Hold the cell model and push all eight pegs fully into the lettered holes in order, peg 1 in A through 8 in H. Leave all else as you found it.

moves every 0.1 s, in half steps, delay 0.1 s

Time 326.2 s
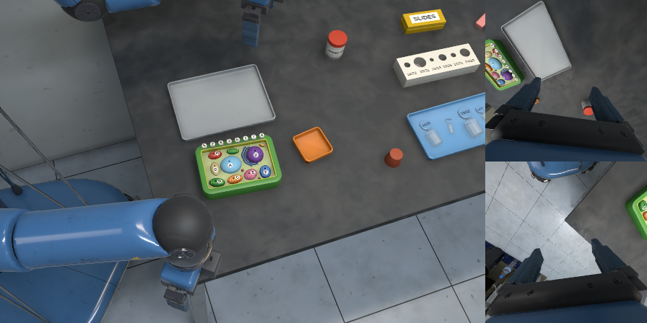C563 R489719309500600500532500595094e410673308 L516709432500600500532500595094e442674417

hold
R500494500 L500494500
R500480500e500482500 L500480500e500482500
R500466500e500464500 L500466500e500464500
R500464500e498460500 L498464500e498460500
R498474500e498472500 L498474500e498472500
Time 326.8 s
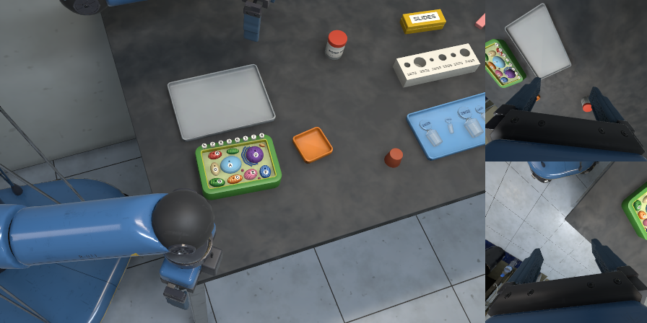C563 R489714308500600500532500595094e410669308 L517704432500600500532500595094e442670417

hold
L500498500
hold
hold
hold
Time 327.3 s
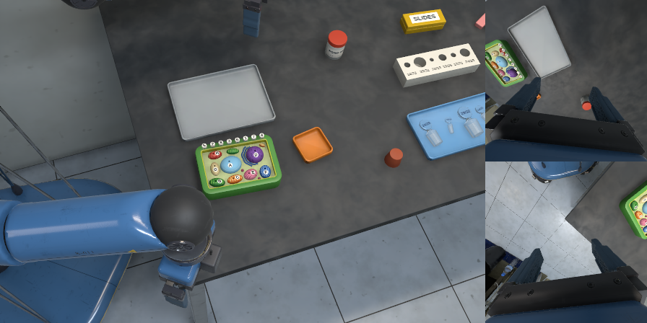C563 R489712308500600500532500595094e410666308 L516702432500600500532500595094e442667417

R496504513503502495460 L496506484502510502500
R494510527507506491460 L493514465502520502500
R493518544512508486460 L489526441505532503500
R494522555517512481500 L487534425507542505500
R491526560522514483460 L485538417509546505500
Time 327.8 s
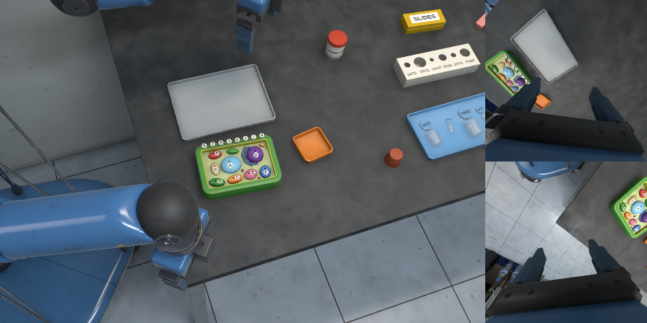C563 R487716318510599508538488592069e402669309 L515708420497600504553498584094e439668412

R491526562524516482460 L485538417509546505500
R491526562524518484462 L486536419507546507500
R492526564526518486500 L486538421507548507500
R492524564526518486500 L488538419509548505500
R491524562526520488500 L488538419509548505500
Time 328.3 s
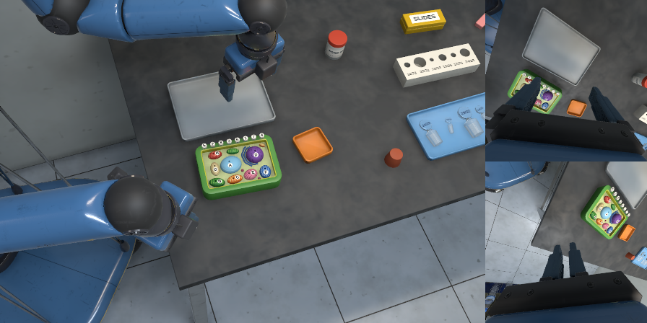C563 R485723335527592527549462579016e390673310 L511718397496599514585496552094e435670404

R489524562529522491500 L486536419507548505500
R489524560531522491500 L488536419507548505500
R489522560531522493500 L488536419509550507500
R491522562532524495500 L488536423509548507500
R491524562532526495500 L493526440507536503500
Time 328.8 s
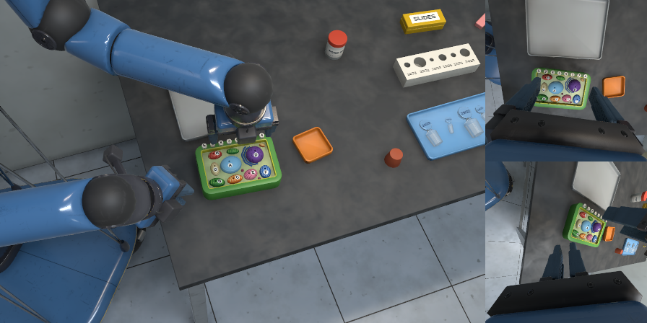C563 R482729352540580544560440553016e381674310 L507729375499597524600499508094e436668395

R489524560530526497500 L494516462502522502500
R489522560530526499500 L498506484500510500500
R489522558530524499500 L499502496500504500500
R493518544524518500500
R496510527516512502500
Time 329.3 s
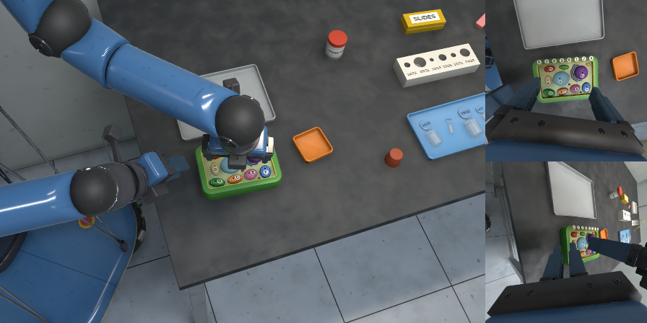C563 R480735366551567553568430523016e377675310 L507731370501597526600500496094e436668392

R498504512508506501500
hold
hold
hold
R513514504
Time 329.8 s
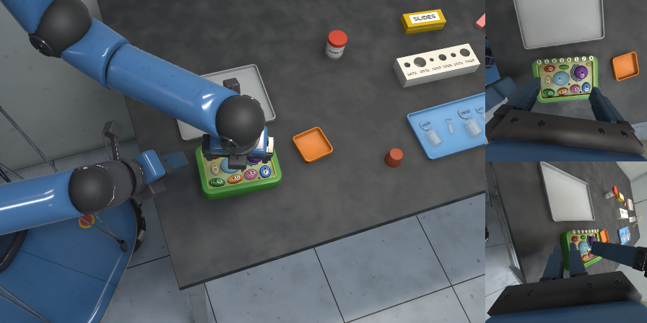C563 R479736369553565555569429516016e376675310 L507731370501597526600500497094e436668393

R528526508500502498500
R531528507
R527526506
R521518503
R514510502
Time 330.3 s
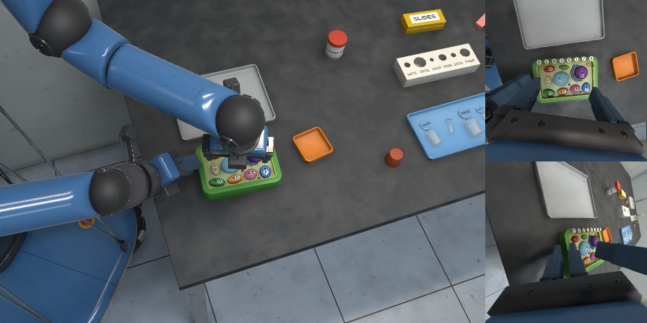C563 R486742370554564554569429515016e384674313 L507731370501597526600500497094e436668393

R509508503
R502510502
R500510500
R500514500
R500514500498500502497
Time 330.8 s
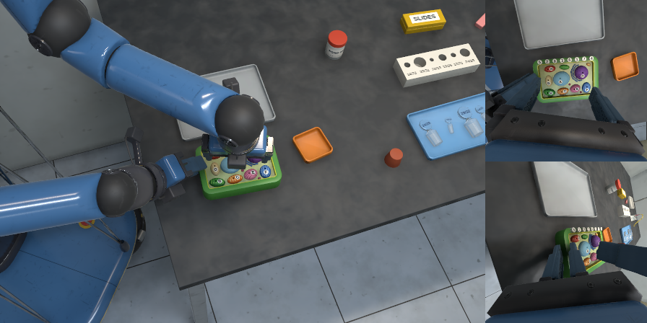C563 R488744371555563554568428515017e388673314 L507731370501597526600500497094e436668393

R498514500499500504508
hold
hold
R498516500499500504508
L502500500
hold
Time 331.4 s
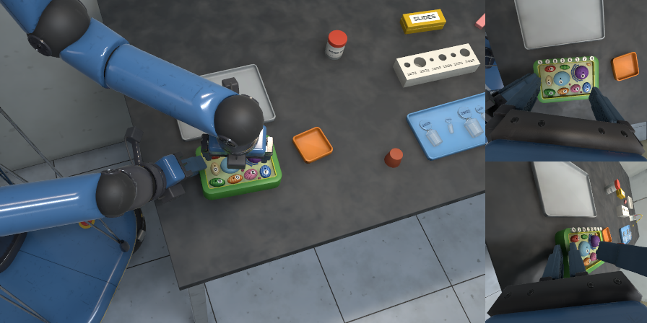C563 R488744371556563554567428515016e388673314 L506731370501597526600500497094e436668393

hold
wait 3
L503504506497508509460
R498518498 L504506512493520517460
L507506517488532526460
L505508521483540533500
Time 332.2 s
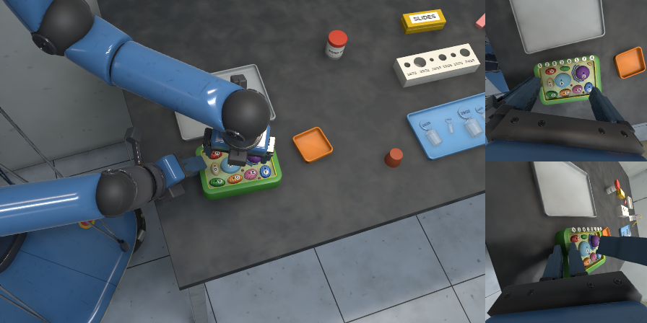C563 R488744371556563554567427515016e388673314 L507732372493597521598511482094e439667393

R498520500 L505510521477542534500
L505510521472544531460
L508508523468544527460
L508508523465542526464
L508508523463540522500
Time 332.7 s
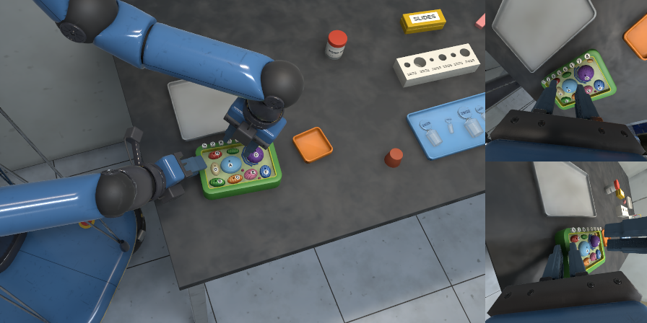C563 R488744371556563554567427515016e388673314 L507734378470596502576525440022e450662397

L507508521460540518500
L509508521457538513500
L509508521457534509500
L506506515466526505500
L507504509478516503500
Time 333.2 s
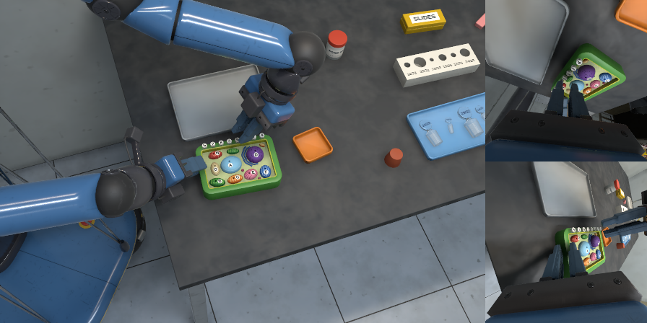C563 R488744371556563554567427515016e388673314 L509735384458589481551506414015e458657403

L505510505488508502500
L504516501
hold
L504504499
hold
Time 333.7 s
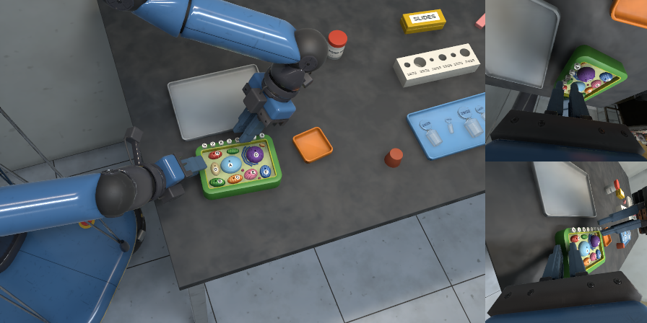C563 R488744371556563554567427515016e388673314 L509737384456587477546500411015e463654404

hold
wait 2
L504504501
L506504501
hold
hold
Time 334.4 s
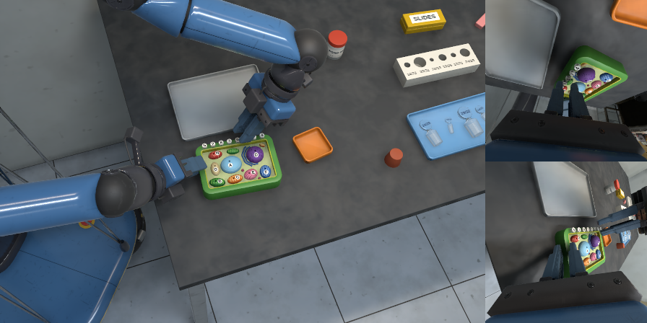C563 R488744371556563554567427515016e388673314 L509738384456587477546500411015e463653404

hold
L506512501
L508520501
L508516501
L504512501
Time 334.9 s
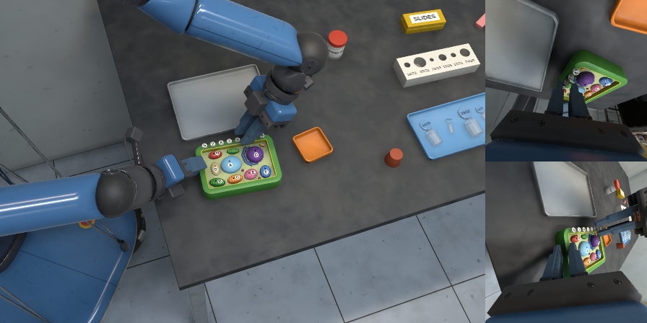C563 R488744371556563554567427515016e388673314 L510740384456587477546500411015e468650404

L502508502
hold
L504502499
L504502499500500500492
hold
hold
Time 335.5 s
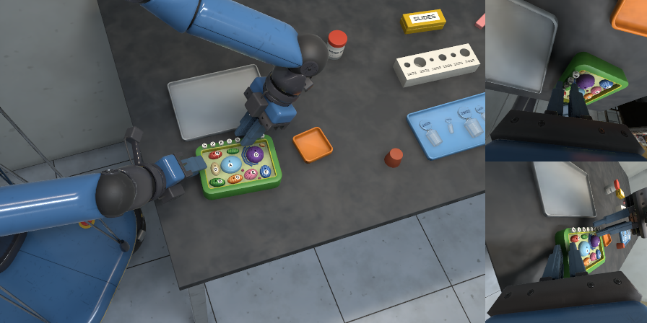C563 R488744371556563554567427515016e388673314 L510741385456587477546500411015e468649404

hold
hold
hold
L504498499
L504494499
L504492499
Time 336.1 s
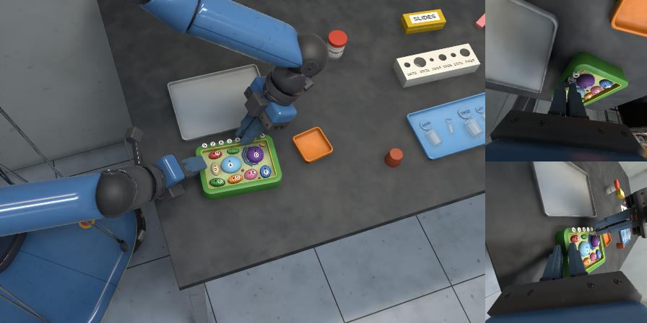C563 R488744371556563554567427515016e388673314 L510741385456587477546500411009e468649404

L502490500
L502490500
L502492500
hold
hold
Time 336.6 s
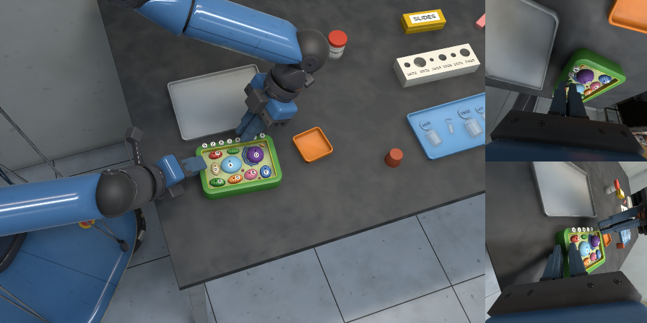C563 R488744371556563554567427515016e388673314 L510738384456587477546500411009e464652404

hold
L504492499
L502484498
L496480488
L486482476500500502500
L475490457
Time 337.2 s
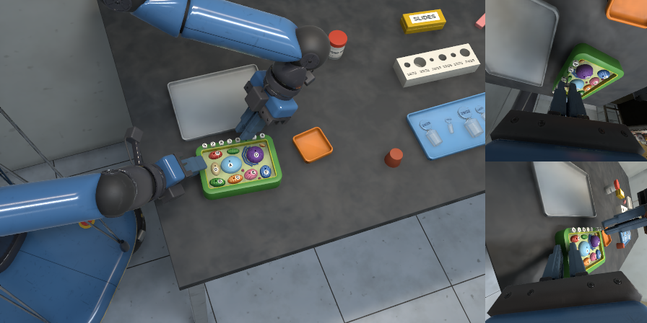C563 R488744371556563554567427515016e388673314 L509734383456587477546500411009e460656403

R496520499 L467500446
L473510456
L484516472
L494516487
L499512496
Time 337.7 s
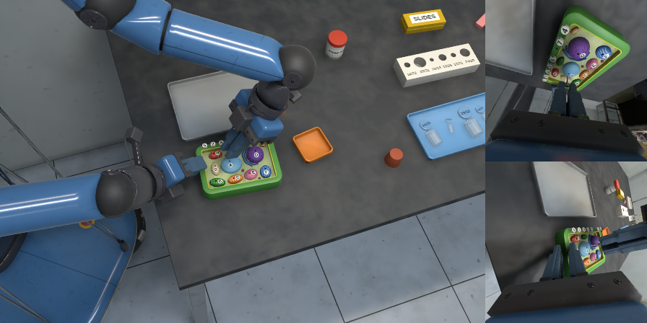C563 R488744371556563554567427515016e388673314 L502735372456587477546500411009e454660400

L504508499
L504508501
L504510501
L502510500
hold
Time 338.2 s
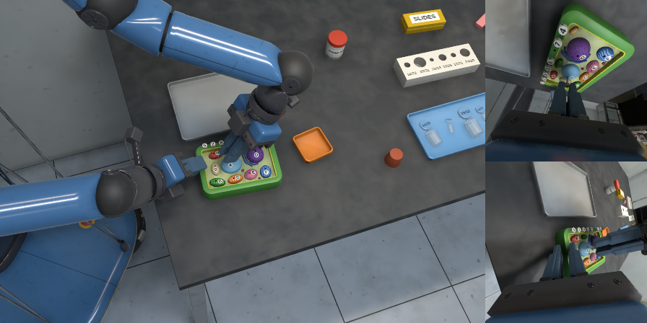C563 R488744371556563554567427515016e388673314 L502737372455586477546500411009e455659400

hold
hold
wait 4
L502508498
L502514498
L502518500
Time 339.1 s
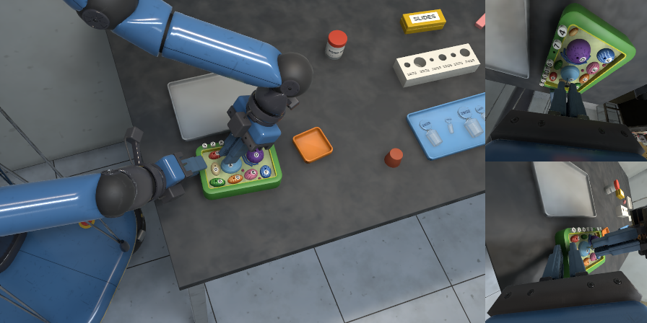C563 R488744371556563554567427515016e388673314 L502739372456587477546500411009e455659400

L502518500
L502518500
L502514500
L502512500
hold
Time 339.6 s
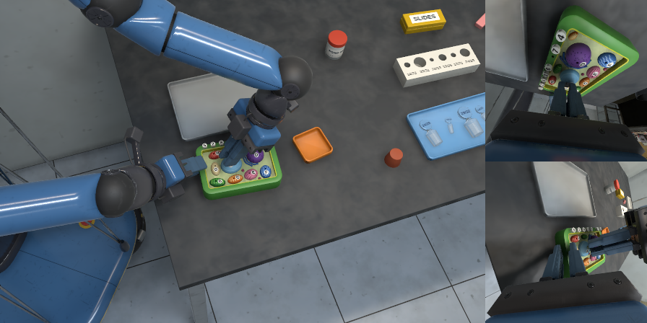C563 R488744371556563554567427515016e388673314 L502740372455586477546500411009e457658399

hold
L502508500
L502504500500500500506
hold
hold
hold
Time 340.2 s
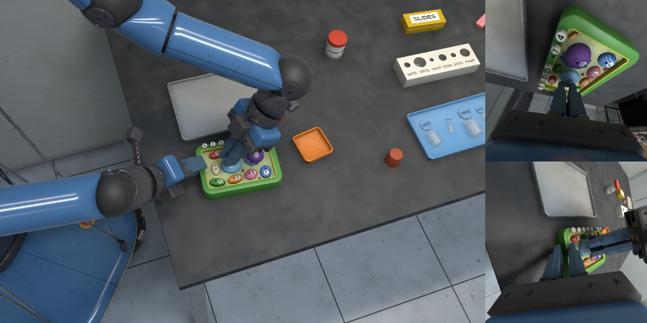C563 R488744371556563554567427515016e388673314 L502741372455586477546500411015e457658399

L502500500
L502490498
L498480500
L491480507
L485484519
